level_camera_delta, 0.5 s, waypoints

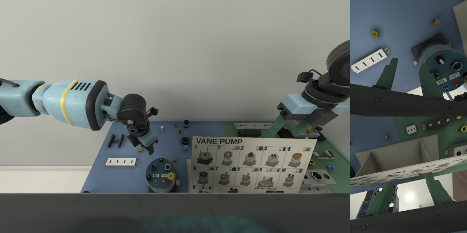R 330 301 231, 0 100 0, 100 0 -1, 60. L -113 447 259, 2 100 1, 74 -1 -67, 40. Base. Head 0 46. Camera 622, 0 72 70, 100 0 0

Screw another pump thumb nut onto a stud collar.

R500500500 L432576574500434500500 B500500500
